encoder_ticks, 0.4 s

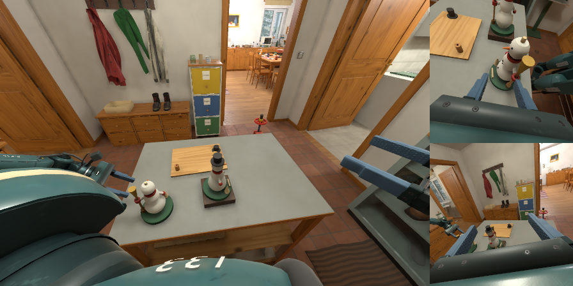R joints 18 49 -3 138 -96 45 -6, 409 -123 419, 54 84 -7, 84 -55 -2, 110. L joints 52 112 -101 99 -12 53 -125, 247 474 133, 42 -64 -64, -84 -54 0, 55. Torso joints 475. Base. Camera 106 39 595, 70 35 -62, 45 -89 0
2255,2609,2016,3620,955,2556,1975,110,2634,3318,903,3175,1916,2648,622,55,475,0,0,2048

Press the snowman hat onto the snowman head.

2256,2609,2016,3620,954,2556,1975,110,2623,3208,1013,3124,1892,2548,797,56,475,0,0,2048
